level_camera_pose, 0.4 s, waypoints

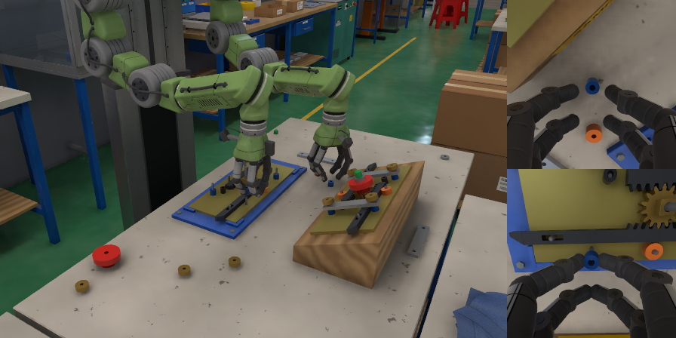R 0 530 938, 0 100 0, 50 0 87, 10, tips 19 -13 146, 18 13 146, -18 5 144, -18 -6 144. L 209 567 1095, 0 100 0, -95 -1 -31, 26, tips 19 21 146, 18 -21 146, -18 -21 147, -18 21 147. Base. Camera 598, 0 45 89, 100 0 0
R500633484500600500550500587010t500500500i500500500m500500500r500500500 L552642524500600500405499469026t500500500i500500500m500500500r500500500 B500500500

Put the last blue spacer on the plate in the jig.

R500635484500600500550500587000t500513494i500482492m500489495r500511494 L552644524500600500405500469026r500500499
